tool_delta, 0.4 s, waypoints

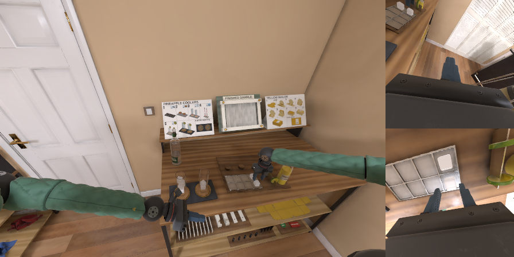R 434 724 562, 0 100 0, 100 0 8, 44. L 38 609 271, 94 35 -2, 9 -31 -95, 0. Base. Camera 801, 0 52 86, 100 0 0

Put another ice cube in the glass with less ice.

R499502523500500500500 L500500500500500500501 B500500500
